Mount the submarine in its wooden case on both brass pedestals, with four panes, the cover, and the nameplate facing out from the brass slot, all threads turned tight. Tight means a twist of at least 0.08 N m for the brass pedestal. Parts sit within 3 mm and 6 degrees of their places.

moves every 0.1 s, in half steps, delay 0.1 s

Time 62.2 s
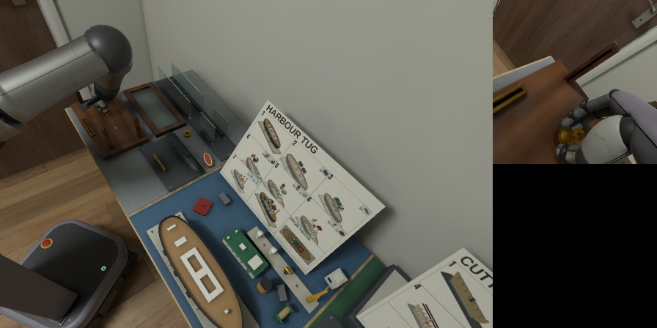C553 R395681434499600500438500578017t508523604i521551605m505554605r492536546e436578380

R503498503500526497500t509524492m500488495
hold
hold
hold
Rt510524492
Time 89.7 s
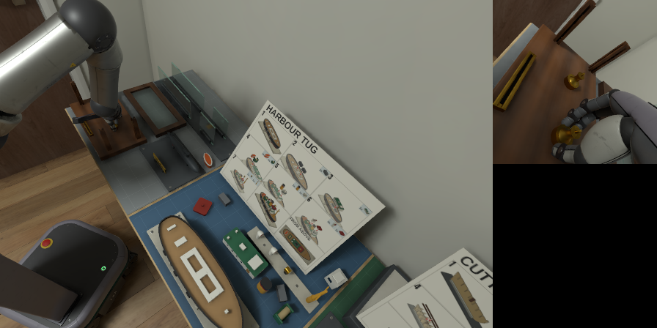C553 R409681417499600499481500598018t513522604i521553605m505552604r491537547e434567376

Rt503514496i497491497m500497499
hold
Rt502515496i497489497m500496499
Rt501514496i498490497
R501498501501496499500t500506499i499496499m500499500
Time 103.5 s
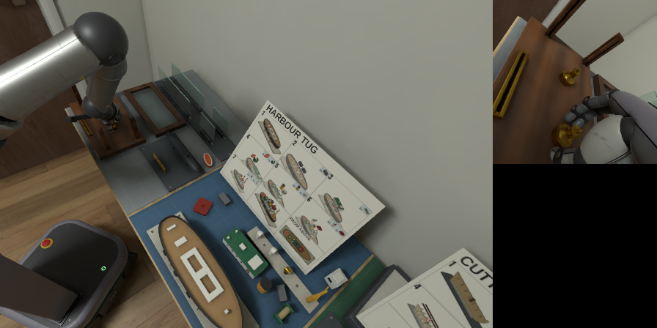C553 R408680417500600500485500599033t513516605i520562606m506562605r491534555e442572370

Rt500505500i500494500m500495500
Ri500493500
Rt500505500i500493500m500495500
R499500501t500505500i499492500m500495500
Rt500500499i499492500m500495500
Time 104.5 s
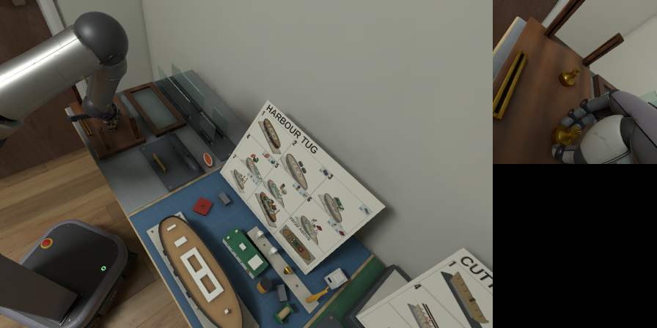C553 R408681417500600500485500599019t513521605i521552606m505553605r491534554e442572370

R499498499500504500500t501519495i497487496r500500498
R499498499500520500500r500500498e497502506
R497498500500542500500t502519494i498486495r500500498
R499500501500574500500t502518495i498487496r500500498
R499500501500602500500r500500498
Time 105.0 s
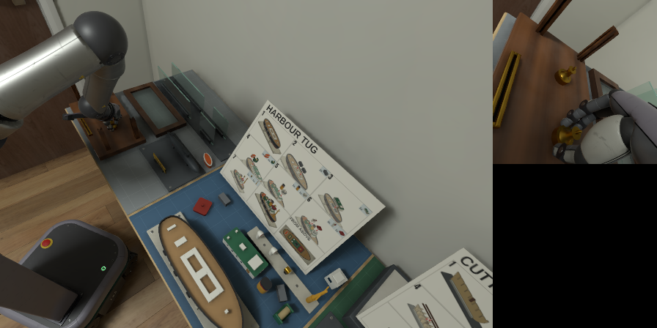C553 R408681417499600500506500600018t511521604i521551606m505552605r491534551e440573373

R500498500499620499500r500501498e458522557
R499500499499628499500t504521494m500493497r500501498
R499500499499630499500t506524492i497487495m500492496
R499500499500630497500t506526491i496486495m500491496r500501499
R499500499500630500500i496485494r500501499
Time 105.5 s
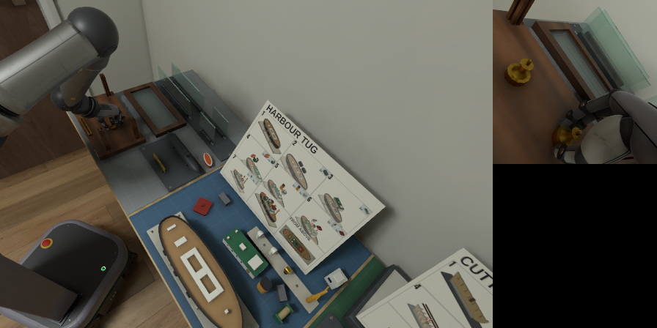C553 R408681417500600500582500557017t511521605i521551606m505552605r491535548e432578384

R497500500500630500500
R497500500500630500500r500501499
R497500500500630500500
R496500501500628500500e497546511
R496500501500630500500
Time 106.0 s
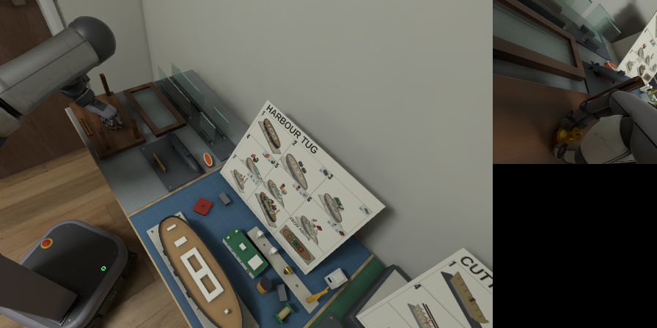C553 R408681416500600500594500466017t511522605i520551606m505552605r491536547e428587390

R496500501501630501500t507525491
R496500501501630501500
R496500501501630501500
R497500503500630500500
R497500503501630499500
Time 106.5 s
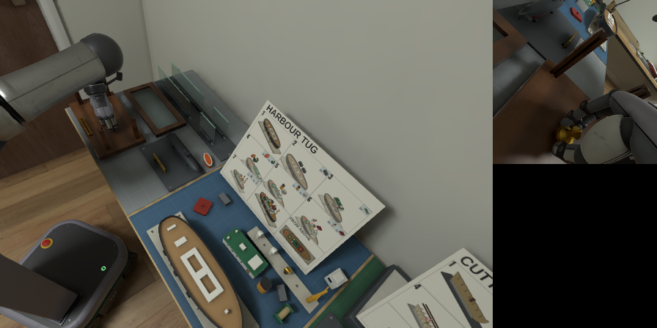C553 R408681416500600500527500404017t513522604i520552607m505553605r491536547e431595388

R498500504501628499500
R500500503501628499500
R500500503501630501500
R500500503501630501500
R500500503503630500500
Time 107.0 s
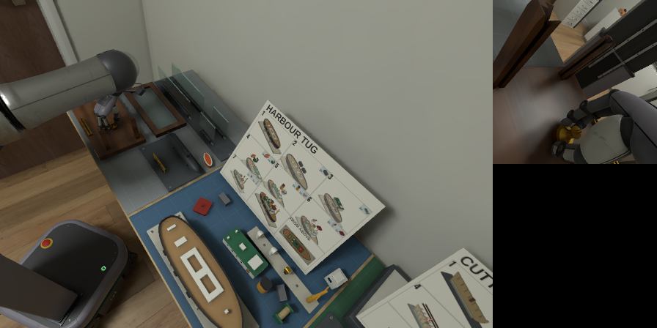C553 R408681416500600500438500422017t514522604i520552607m505552605r491536547e442598379

R500500503501630499500
R501500501501630499500
R501500501500630500500
R501500501503630500500
R500500500503630500500
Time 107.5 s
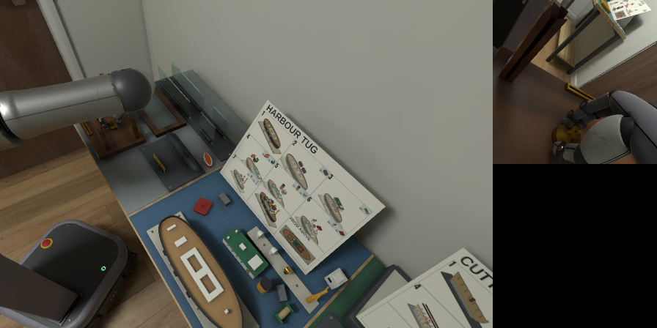C553 R408681417500600499400501505017t514522604i520552607m505552605r491536547e452595362

R500500500503628500500
R497500500501616501500t503524491i497483493
R496500501501602501500
R497500500501586501500
R500498500501574499500
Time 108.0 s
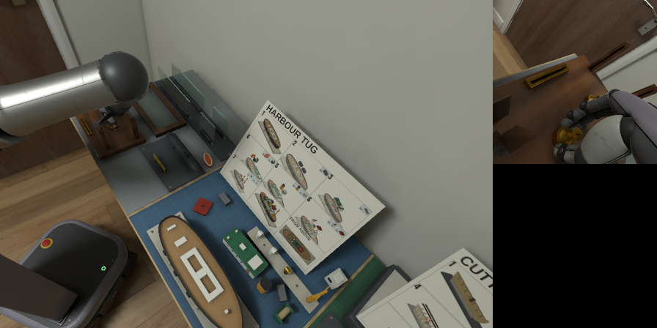C553 R407681417499600500436500577017t510521604i521550606m505552605r491536547e448578363

R501498499500562497500i497487495
R503498500500548497500t509526491
R503498500500530497500
R503498500501516499500
Rt511526491i496486495
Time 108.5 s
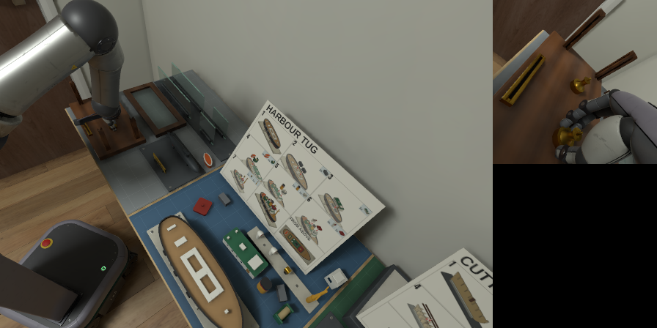C553 R408681417500600500464500593017t508522604i521550606m506553605r491536547e437569374

hold
hold
R500500500500506497500
R500500500500512497500
R500500500501516499500t510525491i497483494
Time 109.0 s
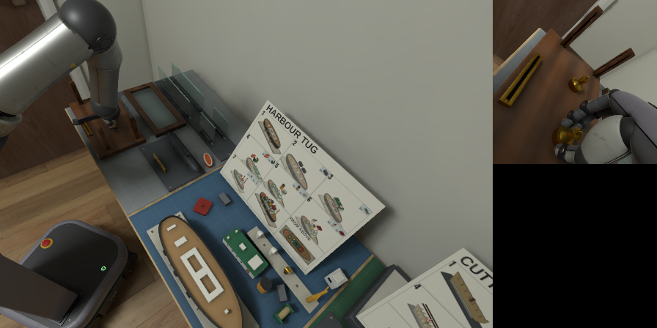C553 R408681417500600500467500595017t510522604i520551606m506553605r491536547e435568375

R500500500500516500500
R500500500500512500500
hold
hold
hold
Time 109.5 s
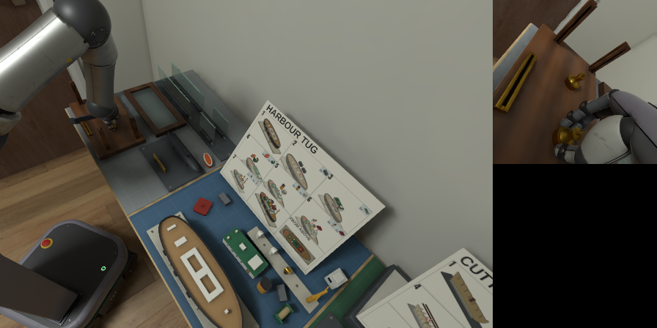C553 R408681417500600500474500597018t510522604i520551606m505553605r491536547e434567377

Rt509520494i497488495m499492497
Rt503507499i499496499m500497499
Rt500499500i500501500m500501500
Rt500498500i500502500m500502500
Rt501497500i499503500m500503500
Rt501496500i499503500m500504500
Rt501493500i500512499m500507500r500499504
Rt501497500i499512498r500498505
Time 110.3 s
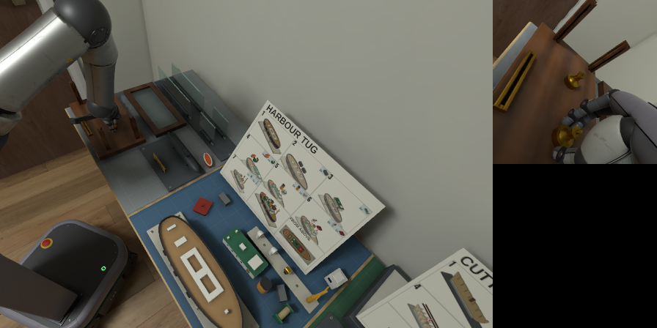C553 R408681417500600500475500597027t511517604i520556607m506558605r491536547e434567377

Rt502500500i500507498r500498506
Ri500500499r500499504
R497494500i500498500r500499503
R497476500500498500500i500498501r500500502
R497456500500492500500
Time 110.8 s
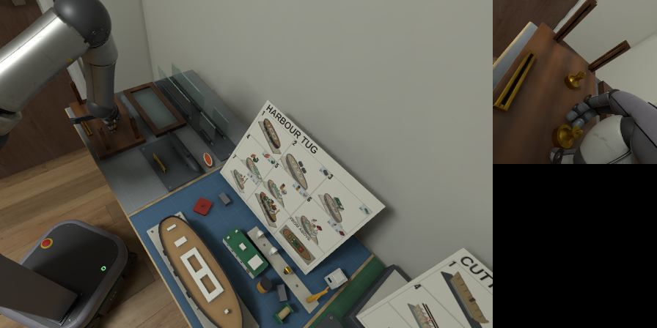C553 R408681417500600500475500597034t512516604i520563605m506562605r491534554e433567376

R497438500500466500500i500499500r500500501
R496430498500436500500
R496428498500412500500
R501428499499404499500
R507426499500402497500e588596395
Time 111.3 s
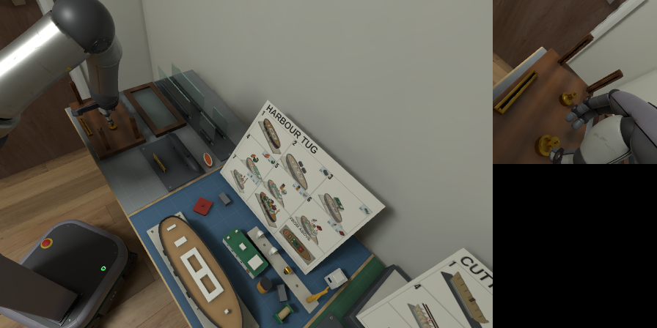C553 R406668417499600500441500581034t513516604i520562605m505562605r492534555e447568356

R510426499500402497500e555580439
R512434495500402500500e526554479
R513446491499402501500
R518462484499402501500
R521474481500402500500
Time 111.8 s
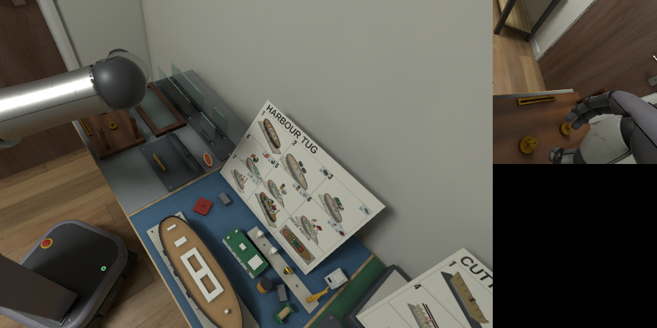C553 R410654416501600500403501522034t513516604i520562605m505562605r492534555e454580351

R525484477500402500500
R528492477500402500500
R531496475499402499500
R534498472499402499500
R534498472499402499500
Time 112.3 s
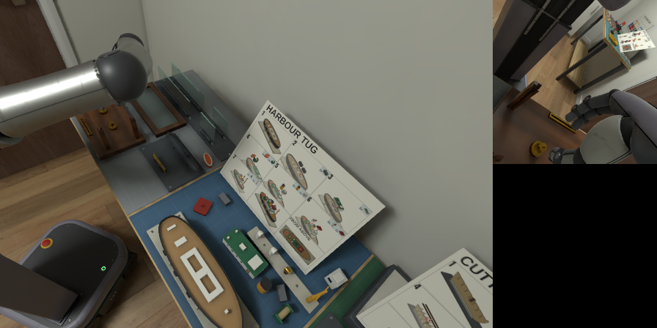C553 R416652411501600501412501453034t513516604i520562605m505562605r492534555e451581359

R537498472499402499500
R535498473499402499500
R537498472497402497500
R534500472499402496500
R534500472499402496500
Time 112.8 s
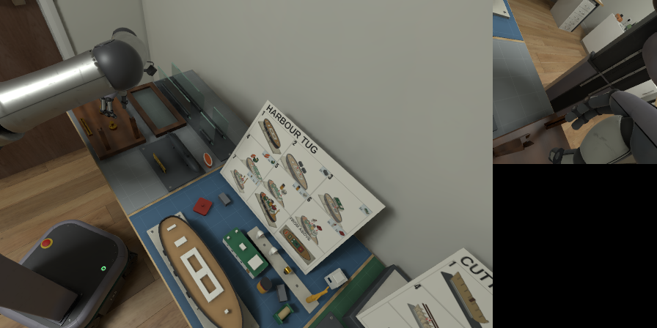C553 R424652405501600501465501406034t513516604i520562605m505562605r492534555e449579364

R534498472500402497500
R534498472499402499500
R535498470499404499500
R535498470497404497500
R534498472499404496500
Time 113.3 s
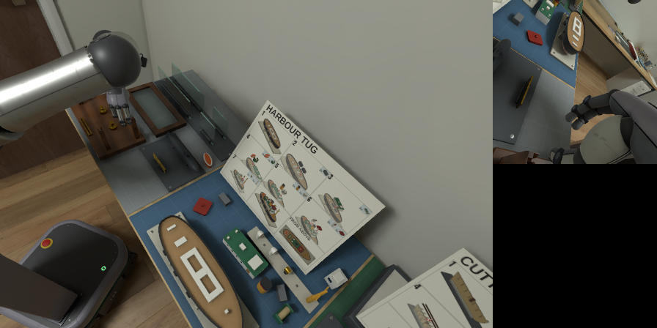C553 R432652399501600501536501407034t513516604i520562605m505562605r492534555e450576360

R534498472497402497500e521500446
R534498472497402497500
R534498472497402497500
R535498473499404499500
R535498473499404499500
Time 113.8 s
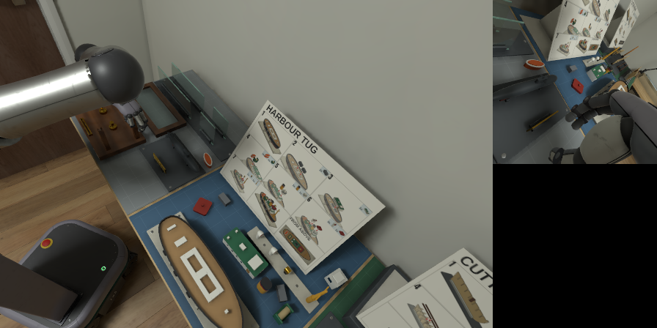C553 R440652393502600501589499454034t513516604i520562605m505562605r492534555e455577344

R538500476497404497500
R538500482499406496500
R536504492499410496500e492680340
R534506499500414497500e463698352
R534512493499420496500e435682372
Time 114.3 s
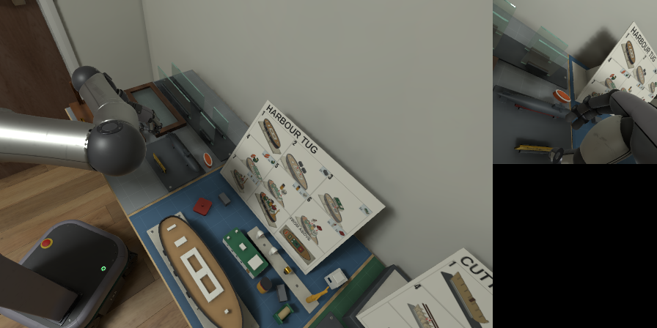C553 R448652389502600502598498520034t513516604i520562605m505562605r492534555e456604313

R533522480499424496500
R524540470497438494500
R509568468499462496500
R496586474e453530451
R492588485e471520475
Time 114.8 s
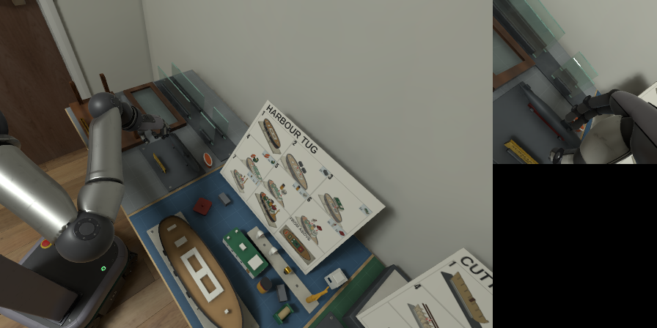C553 R453660385503600502579497561034t513516604i520562605m505562605r492534555e441623293

R495568494
R497540500
hold
hold
hold
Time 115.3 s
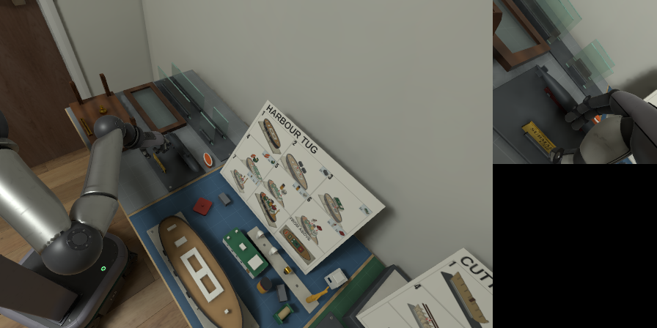C553 R452671383503600502579496562034t513516604i520562605m505562605r492534555e439625292

hold
hold
hold
R500500503
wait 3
R500512503t500503500i500497500m500496500
R501526504t500505500i500496500m500495500
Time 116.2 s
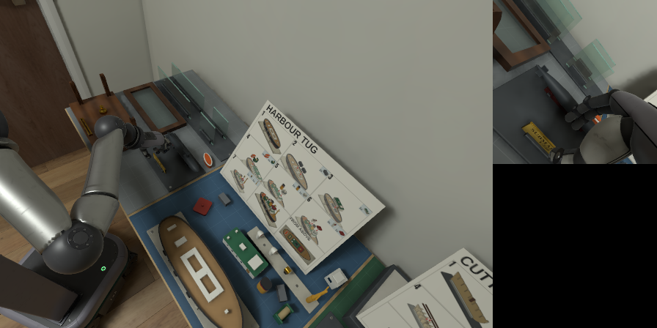C553 R452672384503600502579496562032t513516604i520562605m505561605r492534555e440625293

R501540504i500495500m500495500
R501546504t500504500i500496500m500495500
R500546503t500504500i500496500m500497500e500510506
R500540503t500502500i500499500e498512504
R497526503t501510498i499495499m500495498r500500499
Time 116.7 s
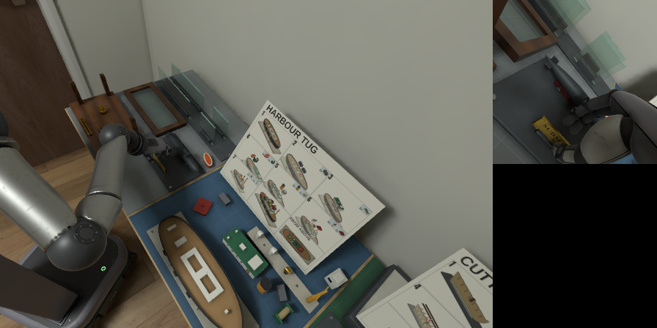C553 R453681384503600502579496562020t513522604i520555605m505555605r492534555e440626294

Rt500502500i500499500m500498500r500501500
R499504501t500508498i500496499m500496499r500500499
Rt499497501i501501501m500502501r500500501
hold
hold
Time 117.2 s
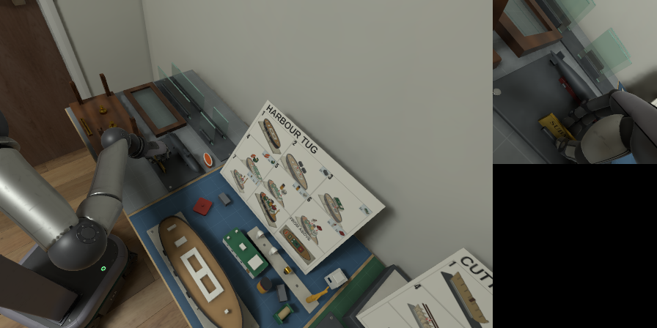C553 R453683384503600502579496562015t512526604i520554606m505553605r492534556e440626294

Rt500504500i500494500m500495500
Rm500495500
Rt500505500i500493500m500495500
Rt500504500i500494500m500495500
Rt500504500i500494499m500495500
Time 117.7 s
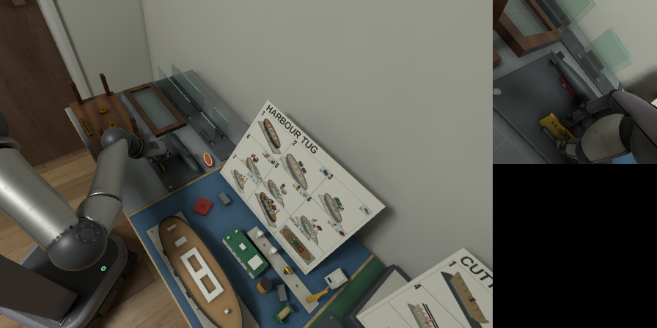C553 R453683384503600502579496562004t513530604i521546606m506547606r492534556e440626294

Rt500504500m500494500
R499486501t500502499i499497499m500499499
R499464501t501508497i498496499m499498498r500500498
R499430501t502513495i498494498m499496497e500486492
R499398501t502514495i498493497m499494497r500500497e500486492
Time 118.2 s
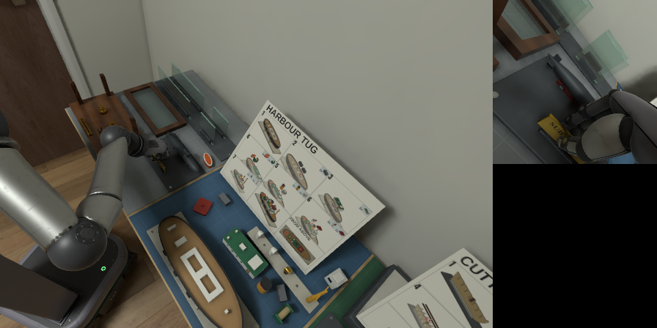C553 R453678384503600502579496561000t512533604i520544606m505545605r492534554e441625294

R501374504i498492497m500493497e504488499
R507364510i498493497r500500498e516486512
R497376530r500500498
R473404557500498497500r500500498
R447438575
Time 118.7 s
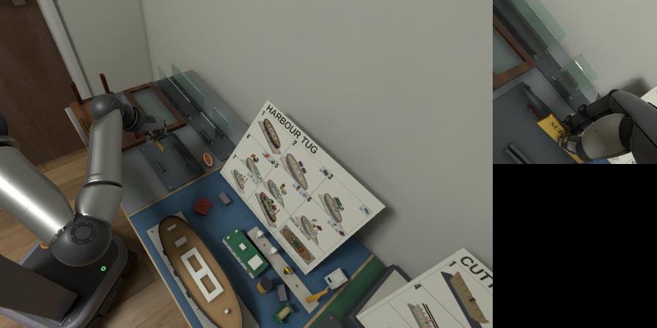C553 R452652388503600503579496562000t512533604i520543605m506544605r492534551e446620299

R428470579r500500498
R423488570501500499500
R416496563503500497500e527312646
R398498560r500501498e496316671
R378500559e467346692
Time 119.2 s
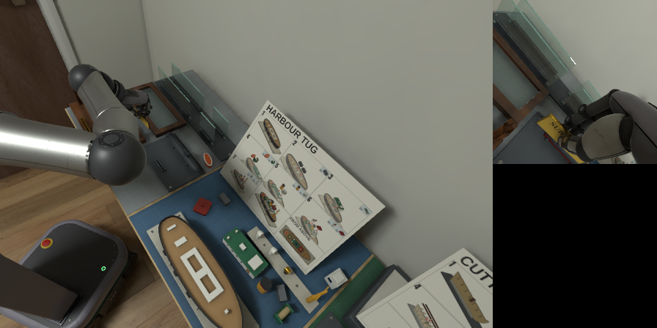C553 R437648403506600504578493562000t512533604i520543605m506544605r492534549e457585327

R356502553501500499500e444394700
R344502542
R342500522503498497500r500501499
R348500509
R360500503503498497500
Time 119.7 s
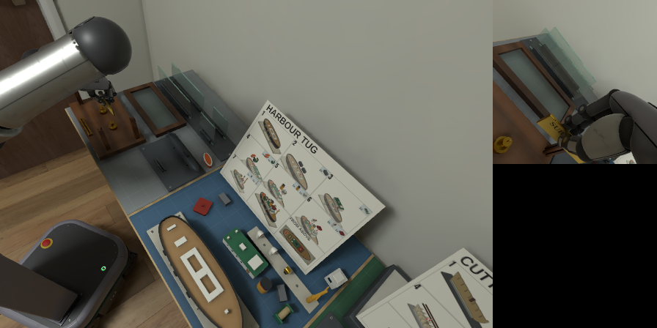C553 R406649412508600505578491562000t512533604i520543605m506544605r492536547e442568367

R372504508
R397528515
R424556518503500500500e427544583
R457584515e450562567
R480598508
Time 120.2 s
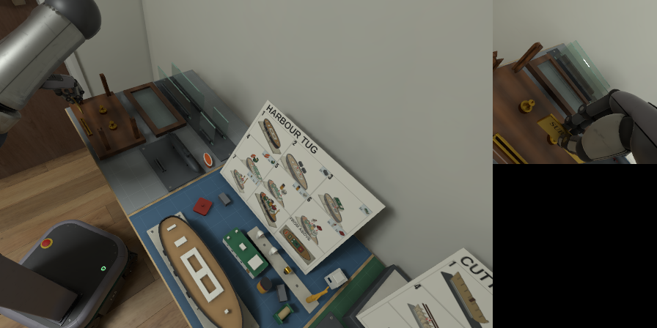C553 R386657415509599506578489562000t512533604i520543605m506544605r492536547e424573388

R494596503500498500500
R499580499
R500550497i499494498
R499524499
hold
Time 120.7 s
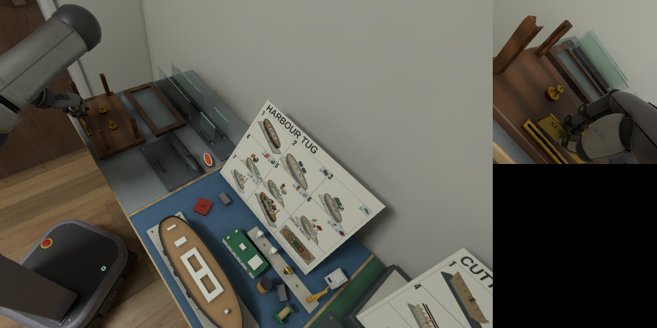C553 R385672415509599506577489562000t513533604i521543606m506544605r492536547e420583394

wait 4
R499498499
R500498497
hold
hold
hold
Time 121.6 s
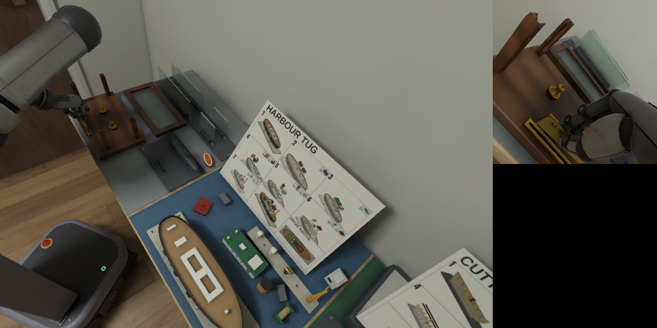C553 R385672415508599506577489562000t513533604i521543606m506544605r492536547e420583394

Rm499493496r500499501
hold
hold
Rt501514495r500499501
hold
Rr500499501
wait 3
R497500500500502500500
R499506501500506500500
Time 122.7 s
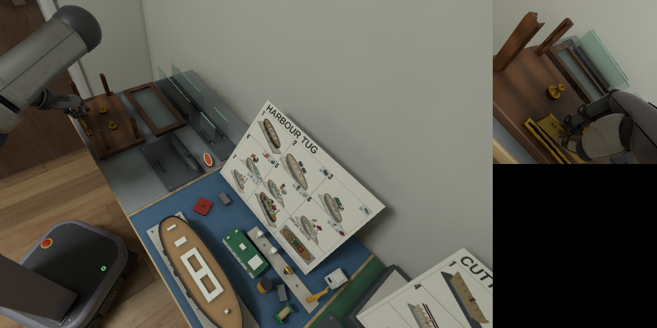C553 R385672415508599506577489562000t513533604i521543606m506544605r492534549e420583394

R499510501500508500500
R501512501501508501500
R501512501501508501500
R501512501501510501500
R499512501
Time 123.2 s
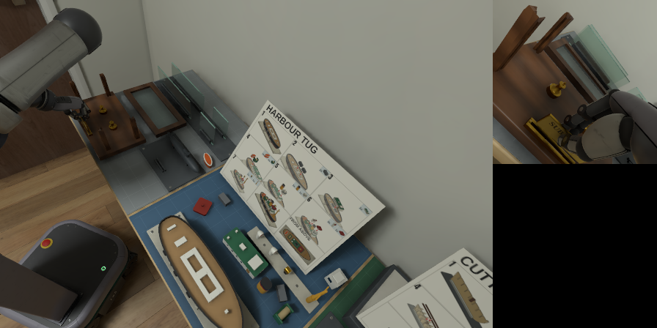C553 R385674415508599506581490558000t513533604i521543606m506544605r492534549e419585394

R499512501500506500500
R499512501
R500512500
R499512499
R499512499
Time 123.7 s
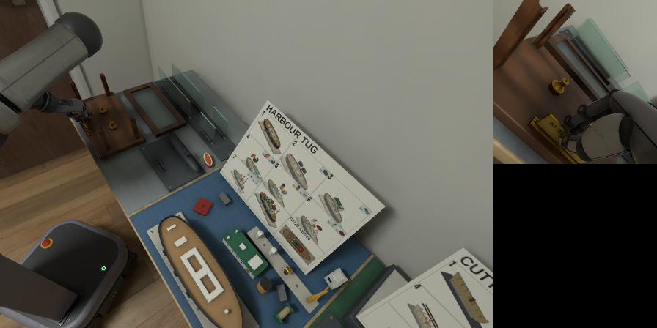C553 R386677415508599506583490555000t513533604i521543606m506544605r492534549e419588395

R497510500
hold
hold
hold
Rt501507498i499497499m499496498r500499501
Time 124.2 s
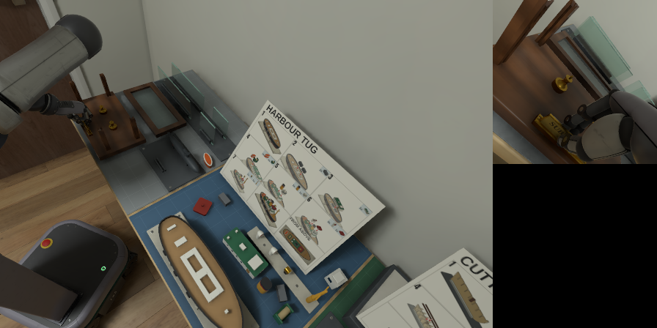C553 R385679415508599506583490555000t512533604i521543606m506544605r492534549e418589396

Rt500499500i500499500m500499500r500500499
Rt500499500i500502500m500501500r500501500
Rt500498500i500503500m500503500r500501500
Rt500497499i501506500m500504499
Rt500492500i501512500m500509500r500499502
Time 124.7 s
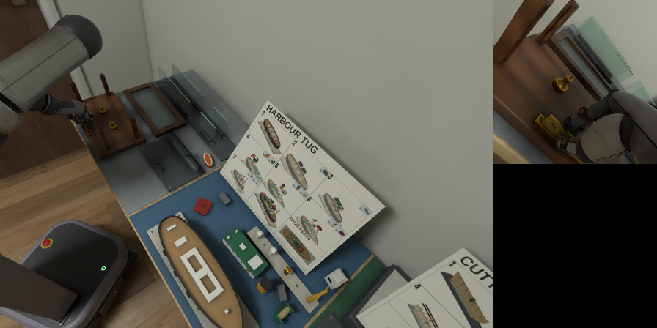C553 R385679415508599506583490555003t512530604i521544606m506547605r492534549e418589396

Ri500514499r500499504
Rt500497500i499510499r500500505
Ri499502499m499502500
Rr500500502
Rr500500502
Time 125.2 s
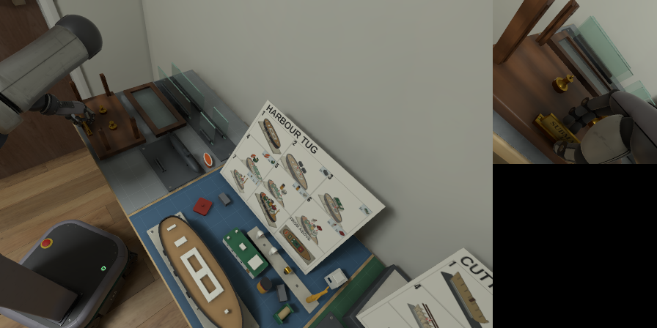C553 R385679415508599506583490555018t512524604i520555605m505555605r492533554e418589396

Rr500500501
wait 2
R500478500t500491500i500509500m500509500
R500452500t500487500i500512500m500512500
R500418500e522446477
R500394497e528432466
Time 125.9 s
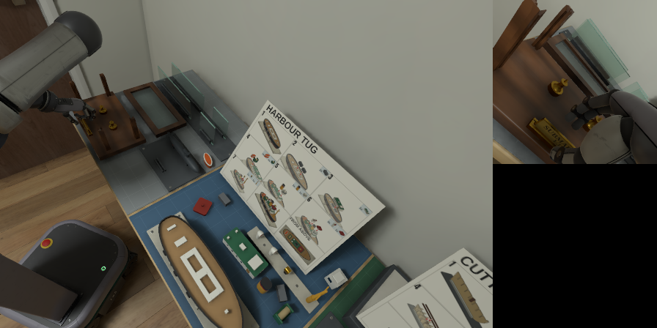C553 R385672415508599506583490555039t512514604i520565605m505565605r492534555e420584394

R512382495e540424452
R529386493497500500500e551424437
R564416485496500498500e572442421
R594452479493498498500
R617482471492498500500
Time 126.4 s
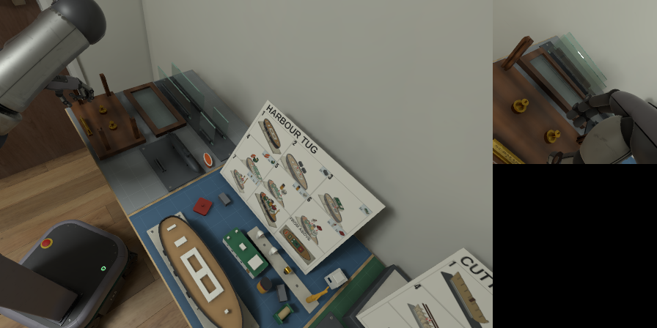C553 R395652413508600504583491556042t512512604i520566605m505567605r492534555e432570380

R625494470492496500500
R627498471492498500500
R627498471492498497500
R626498472492498497500e570530360
R626498472492496497500
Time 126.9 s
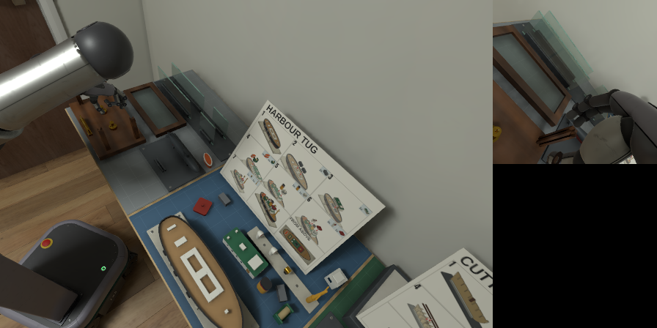C553 R422652407509600498581494558042t512512604i520566605m505567605r492534555e450571353

R626500472492496500500
R626500469492496500500
R625500470492498500500
R623500472492498497500e511626376
R624504473492496497500
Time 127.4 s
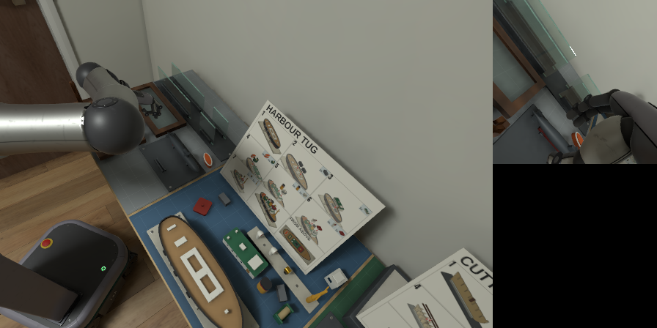C553 R449651401508599493580497560042t512512604i520566605m505567605r492534555e457588323

R622514470490496498500
R602536475
R575560481493498498500
R542572489
R519566497
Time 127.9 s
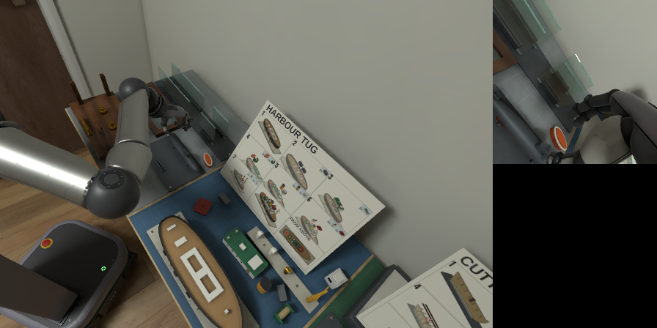C553 R469660395509599488579500562042t512512604i520566605m505567605r492534555e455608311

R504544499
hold
hold
hold
hold
R498520504
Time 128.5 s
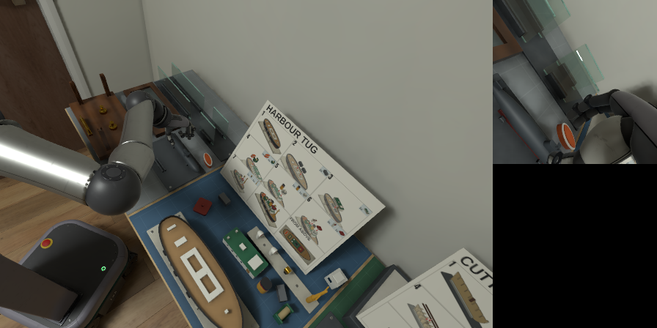C553 R470666395510599488579500562042t512512604i520566605m505567605r492534555e455606312

R500540506
R503558506
R501564504
R500564503
R497556503
